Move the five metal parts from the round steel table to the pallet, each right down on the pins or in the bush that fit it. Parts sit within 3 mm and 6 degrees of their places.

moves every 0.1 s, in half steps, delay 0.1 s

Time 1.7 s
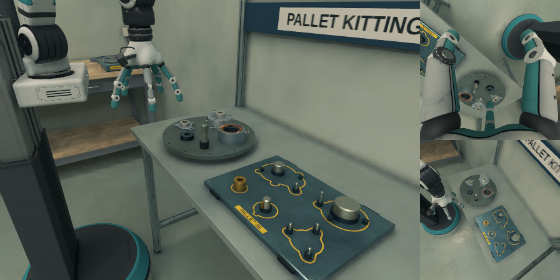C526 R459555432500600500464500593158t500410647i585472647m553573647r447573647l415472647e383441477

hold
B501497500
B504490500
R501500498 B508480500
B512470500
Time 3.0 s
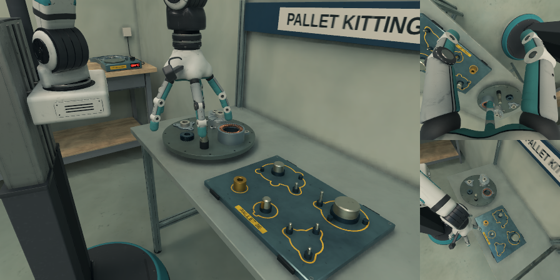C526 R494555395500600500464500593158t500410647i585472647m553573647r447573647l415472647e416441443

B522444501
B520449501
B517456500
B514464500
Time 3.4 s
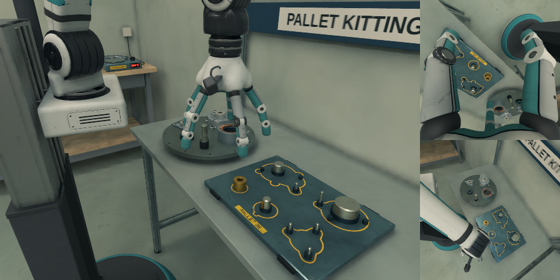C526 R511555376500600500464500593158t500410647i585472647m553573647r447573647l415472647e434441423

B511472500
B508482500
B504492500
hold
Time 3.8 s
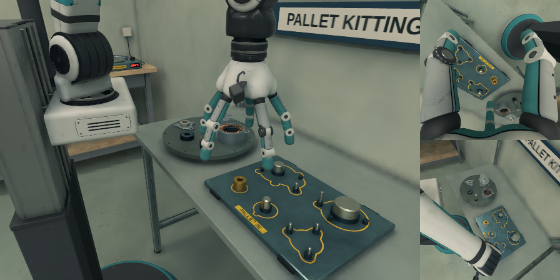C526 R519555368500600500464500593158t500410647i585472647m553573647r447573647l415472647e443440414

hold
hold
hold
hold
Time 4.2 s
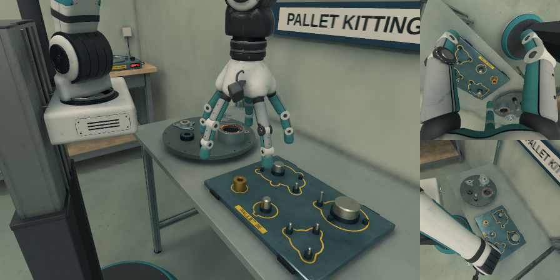C526 R519555369500600500464500593158t500410647i585472647m553573647r447573647l415472647e443441413

hold
hold
R494502520t500501500i499500500m499499500r501499500l501500500
R490508544t500504500i496501500m497496500r503496500l504501500
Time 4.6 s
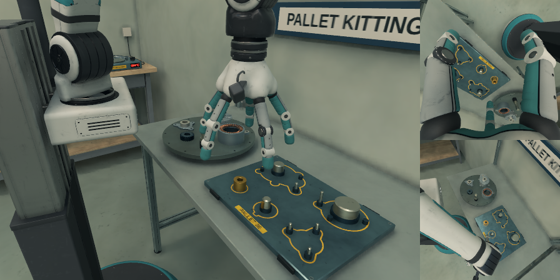C526 R519555369500600500464500593158t500410647i585472647m553573647r447573647l415472647e443441413

R485512572t500508500i493502500m496494500r504494500l507502500
R482516591t500510500i491503500m495493500r505493500l509503500
R479518602t500510500i490503500m494492500r506492500l510503500
R478520604t500508500i490504500m494492500r506492500l510504500
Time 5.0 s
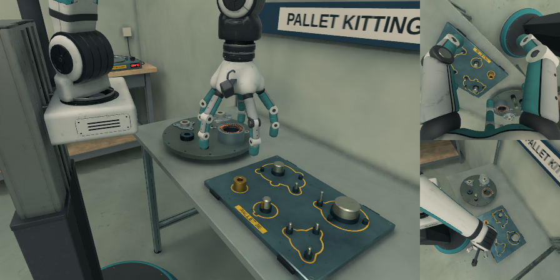C526 R516558385500600500464500593144t500420647i576475647m547565647r453565647l424475647e439439418

R478520604t500506500i490504500m494491500r506491500l510504500
R478520604t500505500i490504500m494491500r506491500l510504500
R479520606t500506500i490503500m494491500r506491500l510503500
R480522605t500506500i490503500m493491500r507491500l510503500
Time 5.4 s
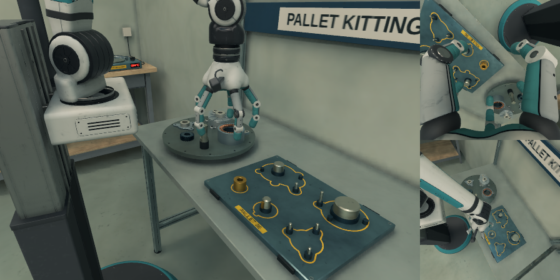C526 R511563409500600499464501593121t500429647i564480647m540554647r460554647l436480647e433438423

R480522605t500508500i489503500m493491500r507491500l511503500
R480520605t500508500i489503500m493491500r507491500l511503500
R480520605t500509500i489503500m493491500r507491500l511503500
R480520605t500509500i489504500m493491500r507491500l511504500
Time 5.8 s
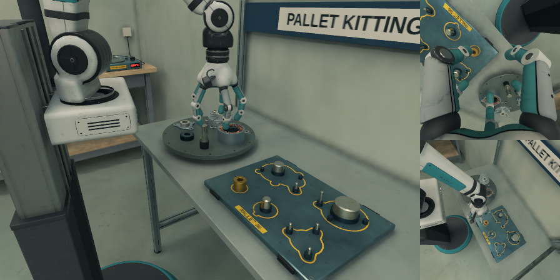C526 R507568432500600499464501593097t500438647i551483647m532544647r468544647l449483647e431438426

R478522604t500508500i489504500m493491500r507491500l511504500
R478524604t500509500i489504500m493490500r507490500l511504500
R481526603t500510500i489504500m493490500r507490500l511504500
R482530601t500511500i494502500m497495500r503495500l506502500
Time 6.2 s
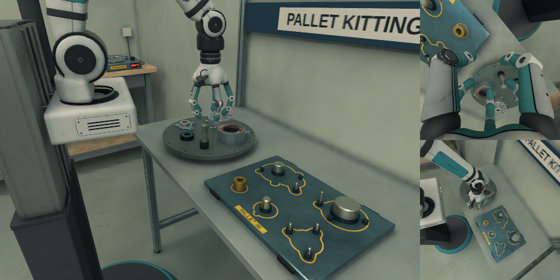C526 R502573455500600499464501593071t500449647i538488647m523533647r477533647l462488647e434438429

R482536601t500511499i494502499m497495499r503495499l506502499
R482540599t500511499i495501499m497496499r503496499l505501499
R482548587t500506500
R487552573t500505500
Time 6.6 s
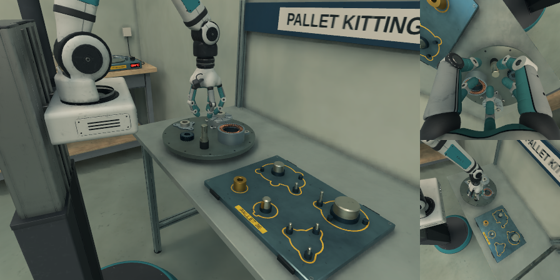C526 R498581477500600499464501593052t500463646i531490646m519527646r481527646l469490646e443440438

R493548546t500504500
R497538519t500504498i494502498m496495498r504495498l506502498
R499520504t500501500i500500501m500500501r500500501l500500501
Rt500501500i498501500m499499500r501499500l502501500
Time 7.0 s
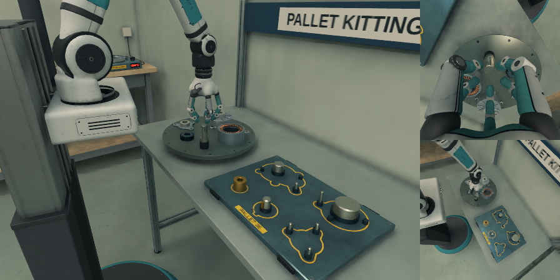C526 R496591486500600500464500593044t500468646i528491645m517523645r483523646l472491646e451445448

Rt500505499i494502498m496495498r504495498l506502498
Rt500501500i502500500m501502500r499502500l498500500
R499498497t500499501m502503501r498503501
hold
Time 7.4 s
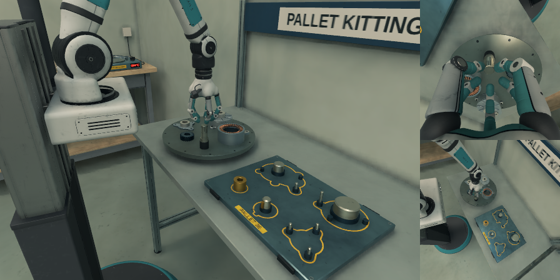C526 R497591486500600500464500593041t500470646i526491645m516523645r484523645l474491645e451445448

R499496494
hold
hold
hold
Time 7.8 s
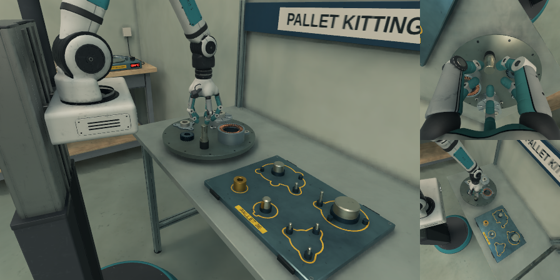C526 R497591486500600500464500593047t500468647i530491646m518525647r482525647l470491646e451445448

R501518496t500502500i499500500m499498500r501498500l501500500
R501538496t500505500i496501500m497496500r503496500l504501500
R501540496t500505500m497496500r503496500
R499530497t500505500i496501500m497496500r503496500l504501500
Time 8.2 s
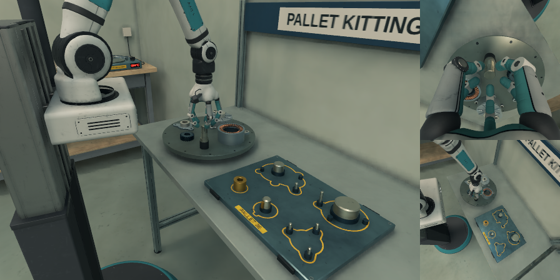C526 R497595485500600500464500593043t500470647i529491646m517524647r483524647l471491646e454447450

R498520496t500505500i496501500m497496500r503496500l504501500
R498510496t500505500i496501500m497496500r503496500l504501500
R499502497t500505500i496501500m497495500r503496500l504501500
Rt500505500i496501500m497495500r503495500l504501500
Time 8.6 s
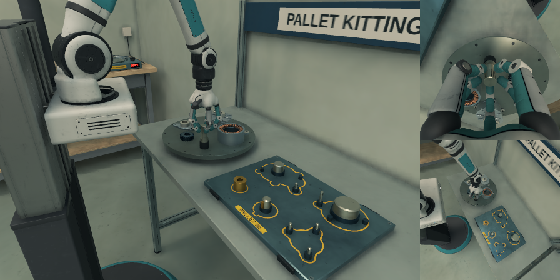C526 R497600485500600500464500593029t500478647i524492646m513519647r487519647l476492646e457449453

Rt500505500i496501500m497495500r503495500l504501500
Rt500505500i496502500m497495500r503495500l504502500
Rt500505500i496502500m499499499r501499499l504502500
Rt500500499i496502500r500500499l504502500
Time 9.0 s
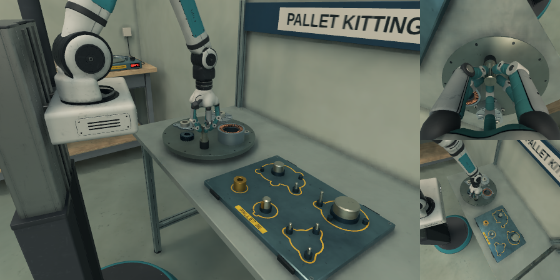C526 R497600485500600500464500593021t500482648i519494647m511515648r489515648l481494647e458449453

Ri495501500l505501500
Rt500503499i499500500m498498499r502498499l501500500
Rt500513494i487504492m490486491r510486491l513504492
Rt500522488i474508481m483476481r517476481l526508481
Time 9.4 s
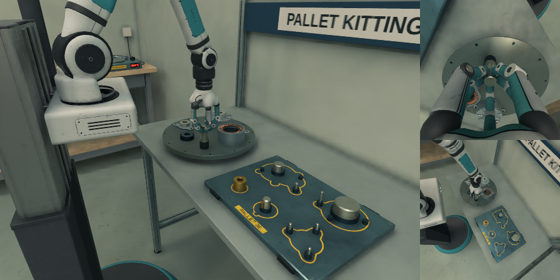C526 R497600485500600500464500593021t500483647i517495647m511516647r489516647l483495647e458449453

Rt500527481i467511472m478470472r522470472l533511472
Ri468510474l532510474
Rt500526482r521471473
Ri469510475
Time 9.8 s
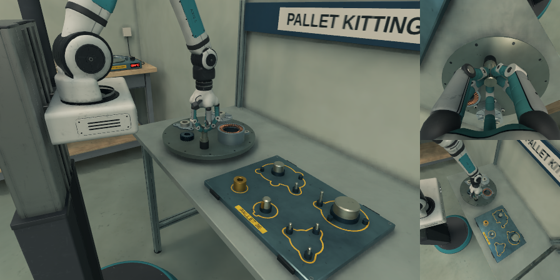C526 R497600485500600500464500593017t500485646i515496645m511514646r489514646l485495645e458449453

Rl531510475
R497496498
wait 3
R499486497
R499474497
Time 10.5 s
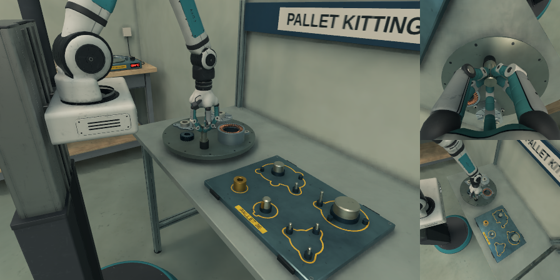C526 R497600485500600500464500593017t500485646i515496645m510514646r489514646l485496645e458449453

R499464497
R499456497
R499458497
R499466497
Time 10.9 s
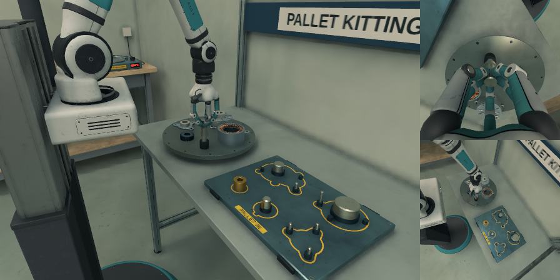C526 R497594485500600500464500593017t500485646i515496645m510514646r489514646l485496645e453446449

R499480497
Ri469509476r522471473l531510476
hold
hold
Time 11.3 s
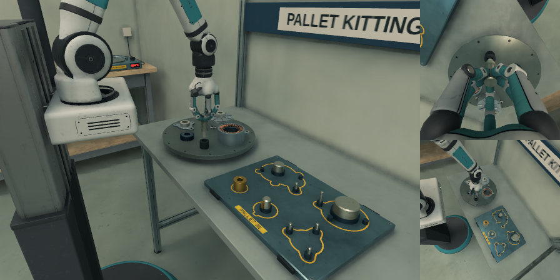C526 R497589485500600500464500593017t500485646i515496645m511514646r489514646l485496645e450444447

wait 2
R498498499
hold
R499498497
hold
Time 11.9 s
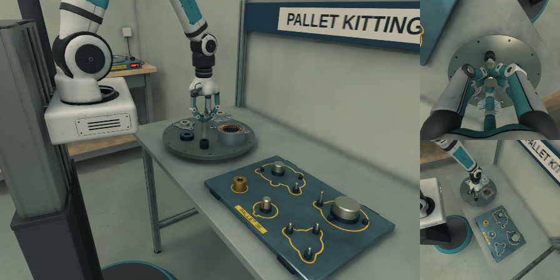C526 R497590486500600500464500593017t500485646i515495645m511514646r490514646l485496645e450445447

hold
R507496478t500526482i470510477m477471472l530509477
R517496456
R533496430
R542496413
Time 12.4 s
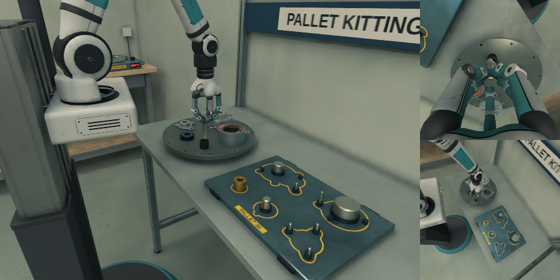C526 R498590483500600500464500593017t500485646i515496645m510514646r489514646l485495645e451444446

R547498402
R547498399
R548496397
R549496398
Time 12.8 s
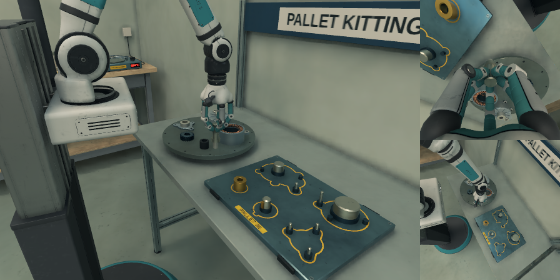C526 R509590461500600501464499593017t500485646i515496645m510514646r489514646l485495645e455444438

R549500398
R549504398t500526481r523472472l530510477
R546510403500500500500
R541516414
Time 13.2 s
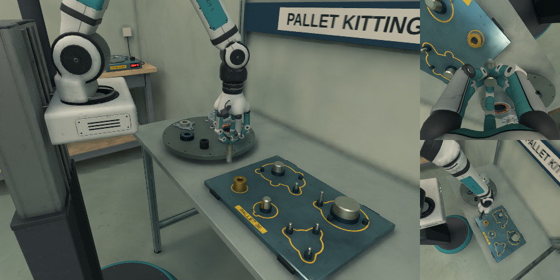C526 R520591439500600501464499593017t500485646i515496645m510514646r489514646l485495645e461446430

R526522443
R511524473
R503516492
hold
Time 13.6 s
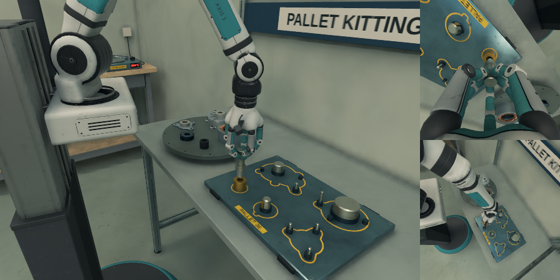C526 R526596427499600501464498593017t500486646i515496645m510515646r490514646l485496645e468450425

hold
Ri471509478r523471472l529509478
hold
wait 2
R497496501
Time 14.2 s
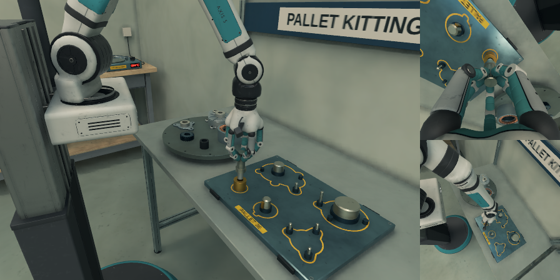C526 R526597426500600501464499593017t500485646i515496645m510515646r490514646l485496645e469450425

hold
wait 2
R500498500t500527481m477470471
R500500500
R500502500
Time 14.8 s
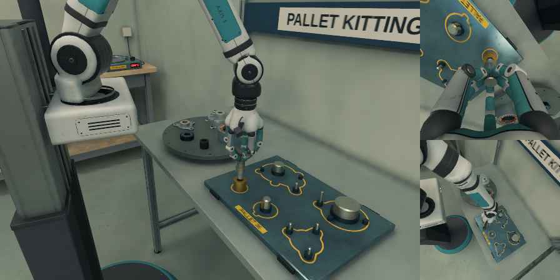C526 R526597427500600501464499593017t500486646i515496645m510515646r490514646l485496645e469450426

R498504499
R498508499503500499500
R498510499
R498514499500500500500
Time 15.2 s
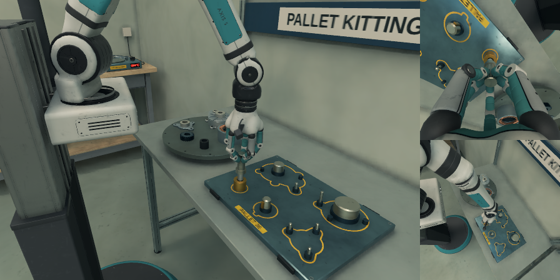C526 R527598427500600501464499593017t500486646i515496645m510514646r490514646l485496645e470451425

R498518499
R498520499
R498518499i471509479r523471471l528510479
R498512499
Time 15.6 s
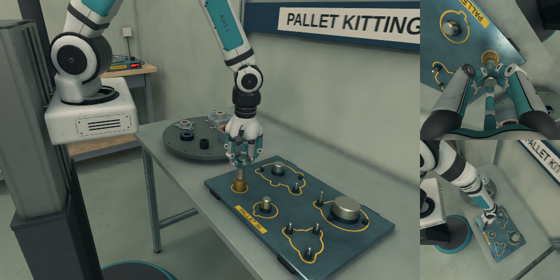C526 R526603427499600501464499593017t500486646i515496645m510514646r490514646l485496645e474453426

R498506499
hold
hold
hold
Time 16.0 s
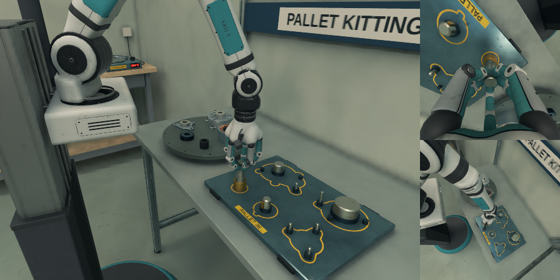C526 R526605427500600501464499593019t500485646i516495646m511515647r489515647l484495646e475454426

hold
Rt500515491i485505491m487483487r513484488l515505491
Rt500499500i499500500m500499500r500499500l501500500
Ri501500500m500501500r500501500l499500500
R498498499
Rt500500499i500500499m500500499r500500499l500500499
R498494499t500500499i500500499m500500499r500500499l500500499
R498478499t500495499i504499499m502503499r498503499l496499499
R498462503t500490500i509497500m505507500r495507500l491497500
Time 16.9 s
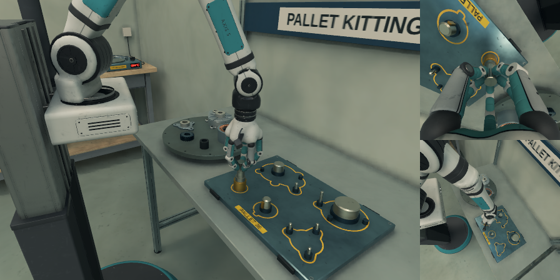C526 R526604427499600501464498593023t500482646i518495646m512517647r488517646l482495646e475454426

R495452528t500487501i512496501m506509500r493509500l488496501
R490454558t500488501i512496501m507509500r493510500l488495501
R488466586t500489501i511496501m507509501r493509501l489496501
R487480602t500490500i511496500m507509500r493509500l489496500
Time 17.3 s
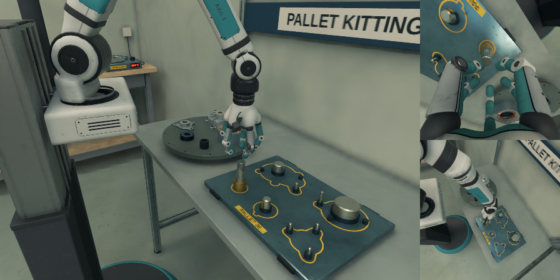C526 R525595436500600501464499593048t500468647i530491646m519526646r481526646l470490646e468449428

R488488608t500492500m505507500r495507500l491497500
R486492606i505498500l495498500
R486496606r499502500
R486496606500500500500t500499500
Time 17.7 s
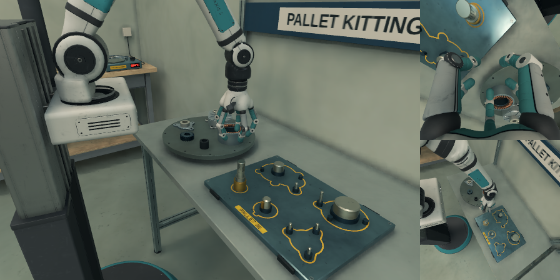C526 R523592459500600501464499593067t500459647i539487646m525533646r475534646l461487646e465449438

R486496606
R488498608
R488500608
R486498606
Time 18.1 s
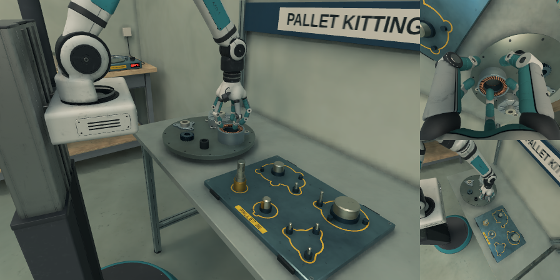C526 R520592484500600500464500593068t500458647i540487646m525534646r475534646l461487646e464451448

R486498606
R486500606
R486502606
R487502605
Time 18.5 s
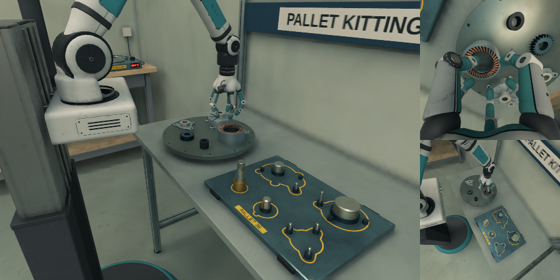C526 R517592508500600500464500593068t500458647i540487646m525534646r475534646l461487646e464455460

R487504605501500498500
R487508605
R487512598
R489518587
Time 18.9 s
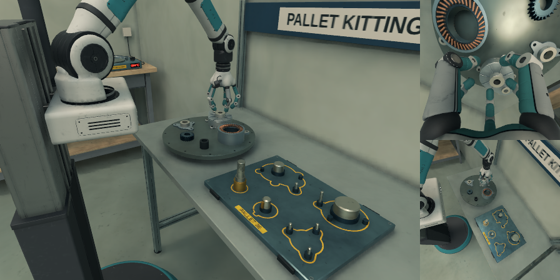C526 R515594532500600500464500593068t500458647i540487646m525534646r475534646l460487646e465463472

R493520560
R495520533
R497512512
hold
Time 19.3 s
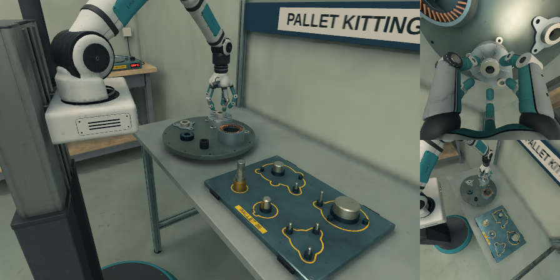C526 R513599544500600500464500593068t500458647i540487646m525534646r475534646l461487646e465471480

hold
hold
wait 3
R499496494
hold
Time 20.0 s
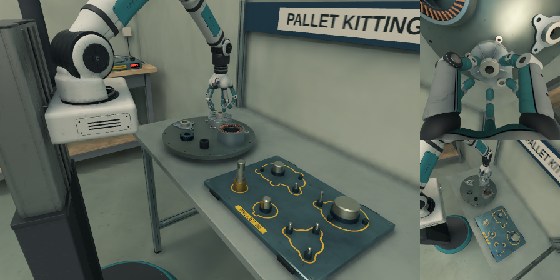C526 R513599544500600500464500593068t500458647i540487646m525534646r475534646l460487646e465471481

hold
R499498497
hold
R499508497t500504500i497501500m498498500r502498500l503501500
R499524497499500502500t500506500i495501500m497496500r503496500l504502500
R501534498l504502500
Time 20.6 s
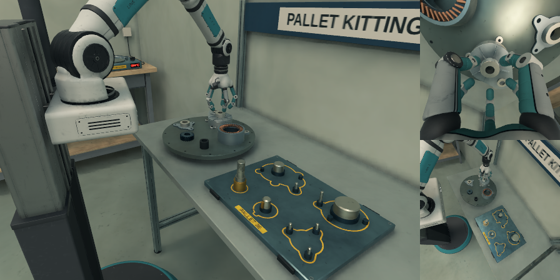C526 R514600543500600500464500593067t500459647i539487647m525534646r476534646l461487646e466472481

R501530498t500506500i495501500m497496500r502496500l504501500
R498520496t500505500i496502500m497496500r502496500l504501500
R498510496t500505500i496502500m497496500r503496500l504501500
R498506496t500505500i496502500m497496500r503497500l504501500
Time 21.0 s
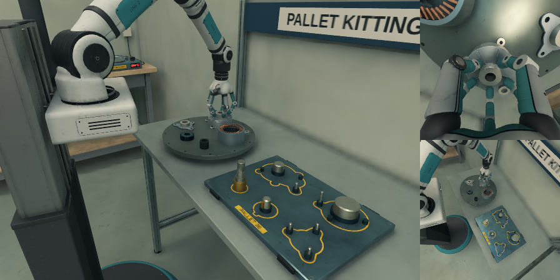C526 R514607543499600500464500593054t500467647i533489647m521529646r479529646l466489646e468476483

Rt500505500i495501500m497496500r503497500l504501500
Rt500505500i495501500m497496500r503496500l504501500
Rt500501500i495501500m497496500l504501500
Ri498501500m499500500r501499500l504502500
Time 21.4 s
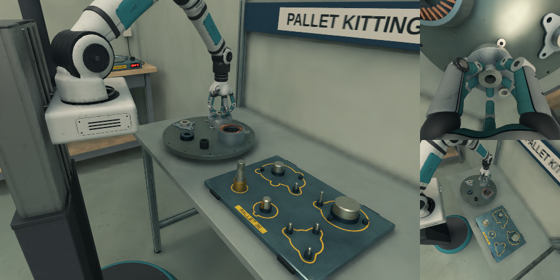C526 R514608543499600500464500593044t500472647i528491647m518524647r482525646l470490646e468476483

Ri500500499r499500500l504502500
Rt500507497i493503497m496494497r504494497l506502497
Rt500517492i479507489m487481489r513482490l519506490
Rt500525487i467511480m480472480r520473481l530510481
Rt500527485i465511477m478470477r521471478l533511478
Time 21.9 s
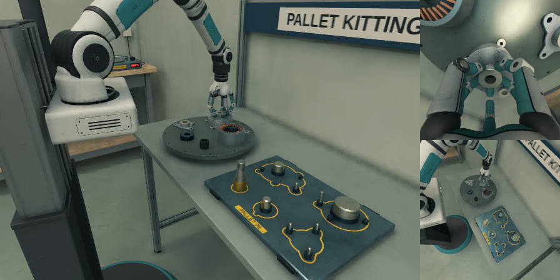C526 R514608543499600500464500593039t500474646i526492646m516523646r484523646l474491646e468476483

Rt500526485m479471477
Rt500524487i469509481m481473481r519473481l529510482
Rt500520490i473507485m484477485r516477486l524508486
Rt500519490i475507486m485478486r515479486l523508487
hold
R498494499
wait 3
R499480497
R499466497
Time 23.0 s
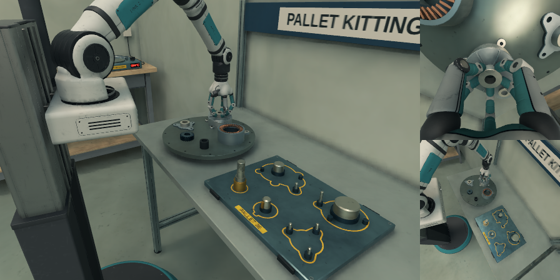C526 R514607543499600500464500593039t500474646i526492646m516523646r484523646l474491646e468476483

R499456497t500520490i473507485m484476485r516477485l525509486
R499454497
R499468497t500522488i470508482m482474481r518474482l528510483
Rt500525486i467509479m480471478r519472479l531511480
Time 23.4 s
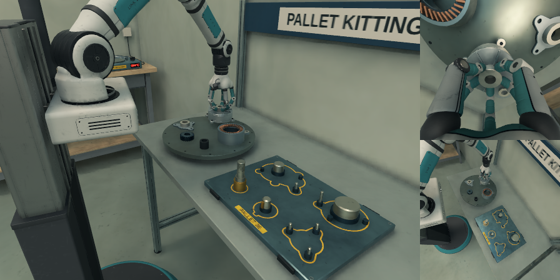C526 R514599543500600500464500593039t500474646i526492646m516523646r484523646l474491646e466472481

Rt500526485i466510477m479470477r520471478l532512478
hold
Ri466509478
hold
R502486494503506499500
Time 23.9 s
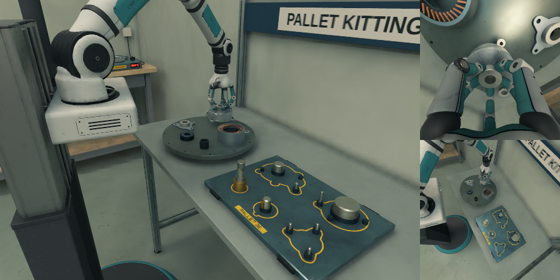C526 R514599543499600499464500593039t500474646i526492646m516522646r484523646l475492646e466472481

R507470483503516499500
R516460462500532500500
R528460437500548500500
R538466422500558500500
